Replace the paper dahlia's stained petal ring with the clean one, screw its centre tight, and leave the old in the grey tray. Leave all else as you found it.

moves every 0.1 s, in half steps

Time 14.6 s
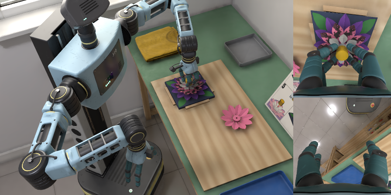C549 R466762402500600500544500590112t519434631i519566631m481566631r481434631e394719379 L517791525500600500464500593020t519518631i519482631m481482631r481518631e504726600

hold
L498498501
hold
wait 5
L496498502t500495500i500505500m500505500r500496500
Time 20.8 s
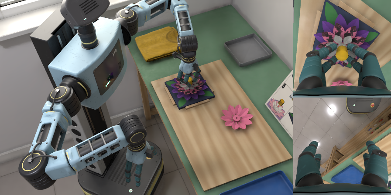C549 R466762402500600500544500590112t519434631i519566631m481566631r481434631e394719379 L517791525500600500578500563021t519519631i519481631m481481631r481519631e504726600

L498498501500652500500
L498498501502652499500
L498498501502652499500
L498500501499652498500
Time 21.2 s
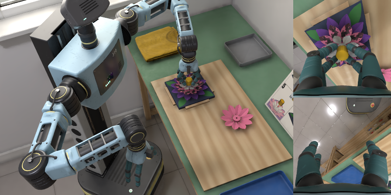C549 R466762402500600500544500590112t519434631i519566631m481566631r481434631e394719379 L517790525500600500598500481020t519518631i519482631m481482631r481518631e504727600

L498500501500652500500
L499500503500652500500e501494502
L498498501500652500500
L498498501500654500500
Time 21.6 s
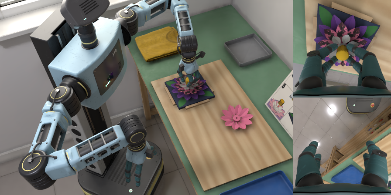C549 R466762402500600500544500590112t519434631i519566631m481566631r481434631e394719379 L517790525500600500548500412020t519518631i519482631m481482631r481518631e504726600

L498500501500654500500
L498500501500652500500
L499500503500652500500
L498498501498652501500
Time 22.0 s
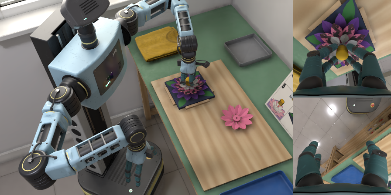C549 R466762402500600500544500590112t519434631i519566631m481566631r481434631e394719379 L517790525500600501463500407020t519518631i519482631m481482631r481518631e504726600

L498498501498652501500e500496500
L498498501498652501500
L499500503499652498500
L499500503499652498500
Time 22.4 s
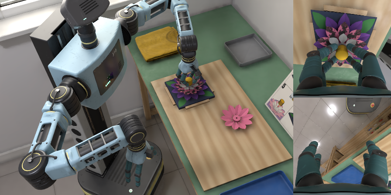C549 R466762402500600500544500590112t519434631i519566631m481566631r481434631e394719379 L517790525500600500405500469020t519518631i519482631m481482631r481518631e504726600

L500500500500652500500
L498500501500652500500e503496497
L498500501500652500500
L498498501500652500500
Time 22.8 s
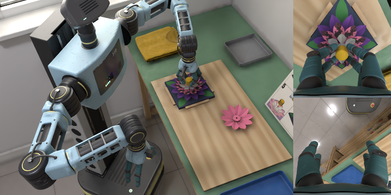C549 R466762402500600500544500590112t519434631i519566631m481566631r481434631e394719379 L517791525500600500416500554020t519518631i519482631m481482631r481518631e504726600

L498498501500644500500
L498498501500604500500
L498500501500558500500
hold
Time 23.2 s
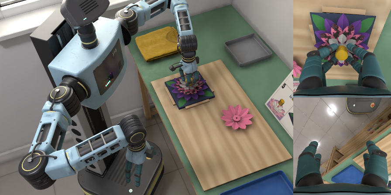C549 R466762402500600500544500590112t519434631i519566631m481566631r481434631e394719379 L517790525500600500466500594020t519518631i519482631m481482631r481518631e504726600

hold
hold
hold
Lt500495500i500504500m500505500r500495500
hold
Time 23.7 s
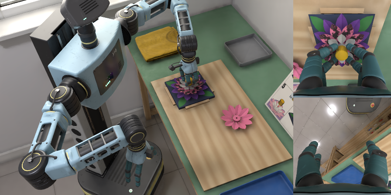C549 R466762402500600500544500590112t519434631i519566631m481566631r481434631e394719379 L517790525500600500469500595016t519516631i519483631m481484631r481516631e504726600

Lt500495500i500504500r500495500
Lt500495500i500504500m500505500r500495500
Lt500495500i500504500m500505500r500495500
Lt500495500i500504500m500505500r500495500
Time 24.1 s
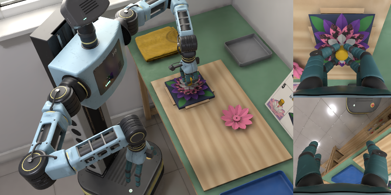C549 R466762402500600500544500590112t519434631i519566631m481566631r481434631e394719379 L517790525500600500468500595006t519510631i519488631m481488631r481511631e504726600

Lt500500499i500504500m500499500r500499500
Lt500497499i500503499m500504498r500496498
Lt500493497i500509496m500512495r500489495
Lt500488495i500515492m500518492r500483492
L498498501500472500500t500490495
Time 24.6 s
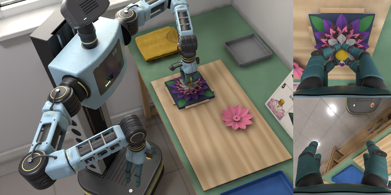C549 R466762402500600500544500590112t519434631i519566631m481566631r481434631e394719379 L517791525500600500468500595000t519505629i519491630m481491630r481508630e504726600

L498498501500426500500
L498498501500382500500t499493497i500513494m500514493r500486493e503498497
L498498501500358500500i500514494m500515493r500485493
L498498501500348500500t499491496i500516492m500517492r500483491
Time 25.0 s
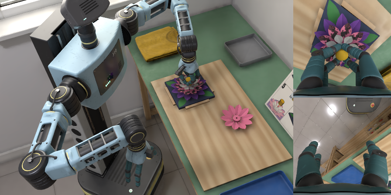C549 R466762402500600500544500590112t519434631i519566631m481566631r481434631e394719379 L517791525500600500417500556000t520505629i519492630m481492630r481507630e504726600

L498498501500346500500
L498498501500344500500
L498498501500344500500e501498502
L499498503500344500500
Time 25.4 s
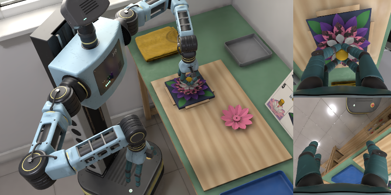C549 R466762402500600500544500590112t519434631i519566631m481566631r481434631e394719379 L517790525500600500404500471000t520505629i519492630m481494629r481507630e504726600

L498498501500346500500
L498498501499346498500
L498498501499346498500
L499498503499346498500
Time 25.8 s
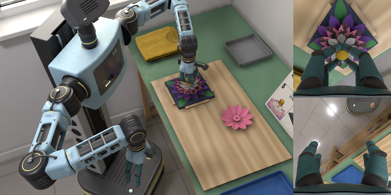C549 R466762402500600500544500590112t519434631i519566631m481566631r481434631e394719379 L517790525500600500462500407000t520505629i519492630m481494629r481507630e504726600

L499498503500344500500e501494502
L499498503500344500500
L499498503500344500500
L499498503499346498500
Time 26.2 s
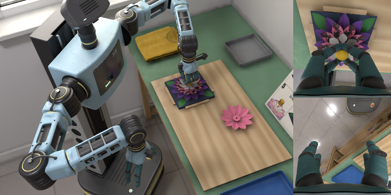C549 R466762402500600500544500590112t519434631i519566631m481566631r481434631e394719379 L517790525499600500549500413000t520505629i519492630m481494629r481507630e504726600

L499500503501346497500
L499500503502346499500
L499500503500344500500
L499498503500344500500
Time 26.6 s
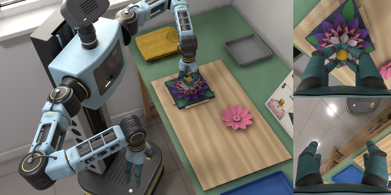C549 R466762402500600500544500590112t519434631i519566631m481566631r481434631e394719379 L517790525500600499599500483000t520505629i519492630m481494629r481507630e504727600

L499498503500344500500e502496499
L499498503500346500500
L499500503500346500500
L497500503501346502500
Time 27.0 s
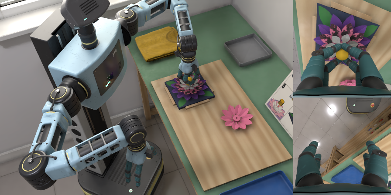C549 R466762402500600500544500590112t519434631i519566631m481566631r481434631e394719379 L517790525501600499575500566000t520505629i519492630m481494629r481507630e503726600

L497498503501346502500
L497498503501372502500
L497500503500418500500
hold
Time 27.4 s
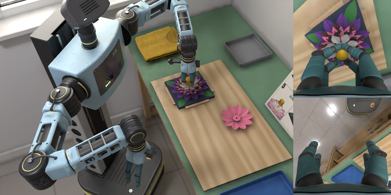C549 R466762402500600500544500590112t519434631i519566631m481566631r481434631e394719379 L517790525501600500518500598000t520505629i519492630m481494629r481506630e503727600

hold
L498500501501498502500
hold
hold
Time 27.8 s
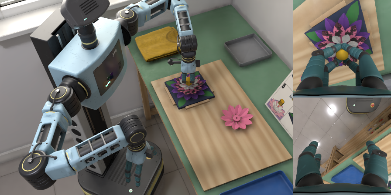C549 R466762402500600500544500590112t519434631i519566631m481566631r481434631e394719379 L517790525500600500516500599000t520505629i519492630m481494629r481507630e503727600

L499500503500504500500r500484492
L499500503500508500500t499496498i500510495m500508496r500490495
L499500503500512500500t499506500i500499499m500497500r500502499
L498500501501522502500t499512502i500491501m500488502r500510501
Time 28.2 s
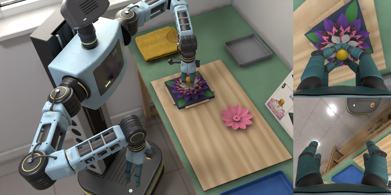C549 R466762402500600500544500590112t519434631i519566631m481566631r481434631e394719379 L517790525501600500520500598000t520507629i519490630m481494629r481508630e503727600

L498500501501560502500t499513502i500490501m500487502r500512501
L498498501500602500500t499512502i500490502m500486503r500512502
L498498501500634500500t499505500i500495501m500492501r500506501e502496499
L498498501500648500500t499501500i500499500m500498500r500501500
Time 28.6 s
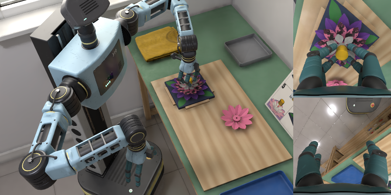C549 R466762402500600500544500590112t519434631i519566631m481566631r481434631e394719379 L517790525500600500570500572023t519520631i519481631m481480631r481519631e503727600

L498500501500652500500t500498500m500501500
L498500501500652500500
L498500501499652498500i500501500
L498498501499652498500m500501500e502492499
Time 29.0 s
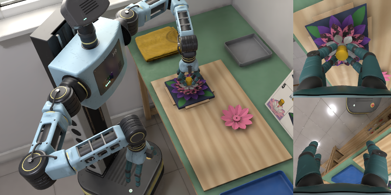C549 R466762402500600500544500590112t519434631i519566631m481566631r481434631e394719379 L517790525500600500600500492020t519518631i519482631m481481631r481519631e504727600

L498498501499652498500
L498498501500652500500
L498500501500654500500
L499500503500654500500
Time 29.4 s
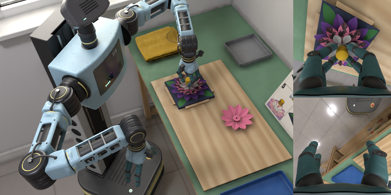C549 R466762402500600500544500590112t519434631i519566631m481566631r481434631e394719379 L517790525500600500557500418020t519518631i519482631m481482631r481518631e504726600

L499500503499654498500
L499498503499652498500
L498498501500652500500
L498498501500652500500e503496497
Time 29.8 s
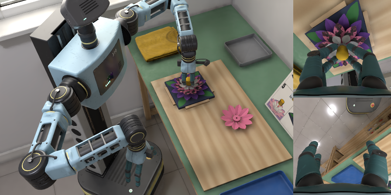C549 R466762402500600500544500590112t519434631i519566631m481566631r481434631e394719379 L517790525500600500473500404020t519518631i519482631m481482631r481518631e504726600

L498500501500652500500
L498500501500652500500
L498500501500652500500
L498500501500654500500
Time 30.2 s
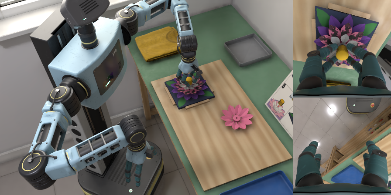C549 R466762402500600500544500590112t519434631i519566631m481566631r481434631e394719379 L517790525500600500409500459020t519518631i519482631m481482631r481518631e504726600

L498500501500654500500e502496499
L498498501500654500500
L498498501500652500500
L498498501500652500500
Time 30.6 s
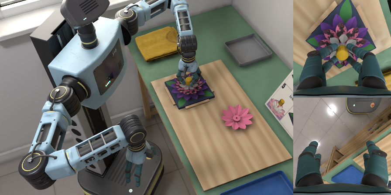C549 R466762402500600500544500590112t519434631i519566631m481566631r481434631e394719379 L517790525500600500411500545020t519518631i519482631m481482631r481518631e504726600

L498500501500652500500
L498500501500644500500
L500500500500604500500
hold
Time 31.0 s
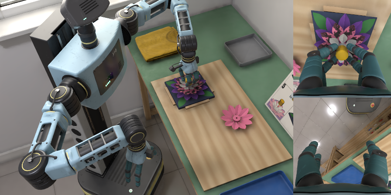C549 R466762402500600500544500590112t519434631i519566631m481566631r481434631e394719379 L517790525500600500464500593020t519518631i519482631m481482631r481518631e504726600

hold
L498498501500506500500
hold
hold
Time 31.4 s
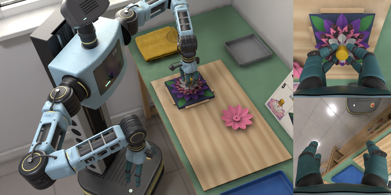C549 R466762402500600500544500590112t519434631i519566631m481566631r481434631e394719379 L517790525500600500469500595020t519518631i519482631m481482631r481518631e504726600

hold
Lt500495500i500505500m500506500r500495500
hold
Lt500494500i500505500
Lt500494500i500505500m500506500r500495500
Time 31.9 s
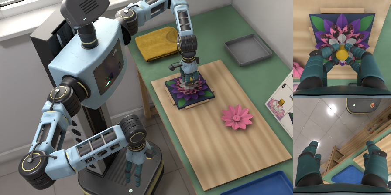C549 R466762402500600500544500590112t519434631i519566631m481566631r481434631e394719379 L517790525500600500469500595009t519512631i519487631m481487631r481514631e504726600

Lt500494500i500505500m500506500r500495500
Lt500500499i500505500m500506500
L499500503t500498499i500501500m500502499r500499500
Lt500495498i500505498m500506497r500495498
Lt500492498i500507497m500508496r500493497
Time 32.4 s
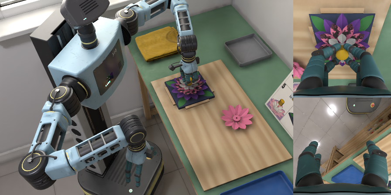C549 R466762402500600500544500590112t519434631i519566631m481566631r481434631e394719379 L517790525500600500469500595004t519510631i519489631m481490631r481511631e504726600

Li500508496m500509496r500493497
L498500501500476500500r500493497e505492496
L498500501500434500500t499495498i500508496m500509496
L498498501500394500500t499495498i500509497m500510496r500493497
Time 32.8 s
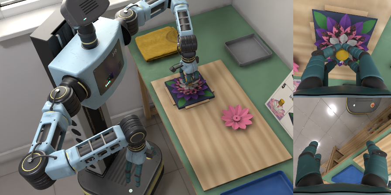C549 R466762402500600500544500590112t519434631i519566631m481566631r481434631e394719379 L517790525500600500450500587000t519507631i519491630m481491631r481509630e504725600

L499498503500372500500
L499498503500364500500i500508497
L499498503500362500500r500493497
L498498501500362500500
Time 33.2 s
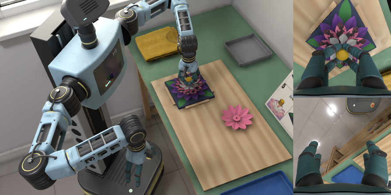C549 R466762402500600500544500590112t519434631i519566631m481566631r481434631e394719379 L517790525500600500404500527000t519507631i519491631m481492631r481509630e504726600

L498498501500362500500
L498498501499362498500
L498498501499360498500e501494502
L498498501499360498500
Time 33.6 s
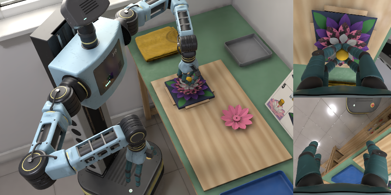C549 R466762402500600500544500590112t519434631i519566631m481566631r481434631e394719379 L517790525500600500413500450000t519507631i519491631m481492631r481509630e504726600

L498498501500362500500
L498498501500362500500
L498500501500362500500
L498500501500362500500
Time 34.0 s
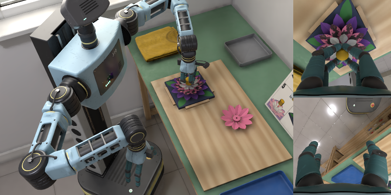C549 R466762402500600500544500590112t519434631i519566631m481566631r481434631e394719379 L517790525500600500475500403000t519507631i519491631m481493631r481509630e504726600

L498500501500362500500
L499498503500362500500
L498498501500362500500
L498496501500386500500
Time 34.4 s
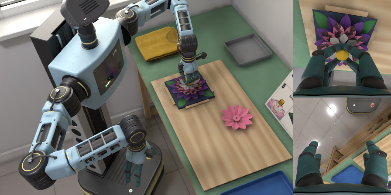C549 R466762402500600500544500590112t519434631i519566631m481566631r481434631e394719379 L517790525500600500552500414000t519507631i519491631m481493631r481509630e504727600

L498494501500428500500e502494499
L498490501
L498488501
L498490501t499497499i500505498m500506498r500495499
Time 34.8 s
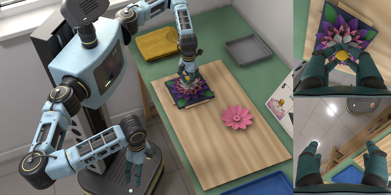C549 R466762402500600500544500590112t519434631i519566631m481566631r481434631e394719379 L517789525500600500569500428000t519507631i519491631m481493631r481509630e504726600

hold
hold
Li500506498r500495498
hold
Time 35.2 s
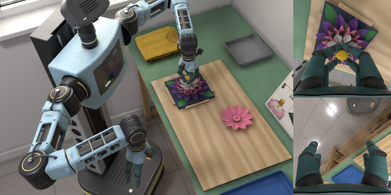C549 R466762402500600500544500590112t519434631i519566631m481566631r481434631e394719379 L517788525500600500569500428000t519507631i519491631m481492631r481509631e504726600

hold
L506484504500502500500
L519472509500506500500
L556476520500518500500
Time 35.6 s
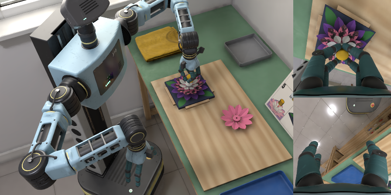C549 R466762402500600500544500590112t519434631i519566631m481566631r481434631e394719379 L519786526500600500568500426000t519507631i519491631m481492631r481509631e503725601

L590494533500532500500
L620508544500542500500t499495498m500507497r500494497
L632514547499546498500i500507497m500508497r500493497
L627520547501546497500t499494497i500508496m500509496
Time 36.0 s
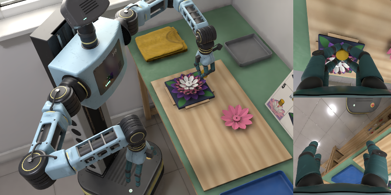C549 R466762402500600500544500590112t519434631i519566631m481566631r481434631e394719379 L538787533499600500549500413000t519507631i519491631m481493631r481509630e503725601

L612526541501542497500i500509496r500492497
L582536530501532497500
L553546519
L526556512
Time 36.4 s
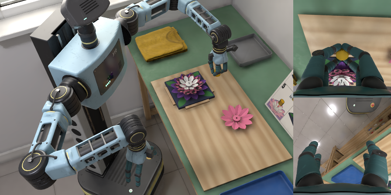C549 R466762402500600500544500590112t519434631i519566631m481566631r481434631e394719379 L552793537499600500534500406000t519507630i519491631m481493631r481509630e506726598

L510560507
L501556502
L498548501
L498532501
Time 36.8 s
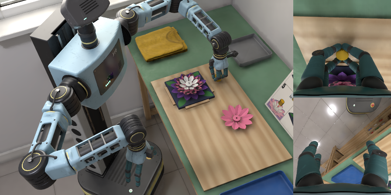C549 R466762402500600500544500590112t519434631i519566631m481566631r481434631e394719379 L553802538499600500533500406000t519507630i519491631m481493631r481509630e507729596

Lt499495498i500507497m500507497r500494497
Lt499496499i500506498m500506498r500495498
L498502501
Lt499495498i500507497m500507497r500494498
Li500509496m500508496r500493497
Lt499498499i500505498m500505498r500496499
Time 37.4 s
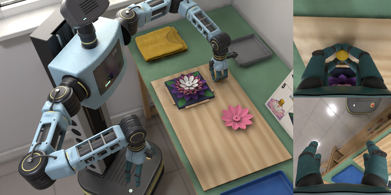C549 R466762402500600500544500590112t519434631i519566631m481566631r481434631e394719379 L553803538500600500533500406000t519507631i519491631m481493631r481509630e507729596

L498500501t499514501i500489501m500488501r500512501
Lt499528501i500471501m500470501r500529501
L498498501t499532501i500466500m500464500r500534500
Lt500526499i500473499m500472499r500527499
